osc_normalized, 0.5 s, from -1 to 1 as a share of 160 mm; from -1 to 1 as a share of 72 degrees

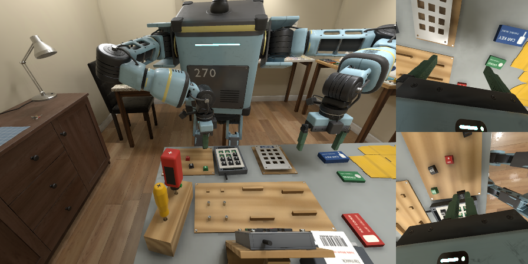R 298 -25 67, 0 1 -100, -96 -27 0, 15. L 345 370 127, 1 0 -100, -17 99 -1, 110. Base. Camera 901 62 510, -83 -16 -53, -17 98 -3

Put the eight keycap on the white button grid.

[0.002, 0.357, 0.002, -0.001, -0.010, 0.703, 0.78, 0.000, 0.000, 0.000, 0.000, 0.000, 0.000, -1.00, 0.000, 0.000, 0.000]
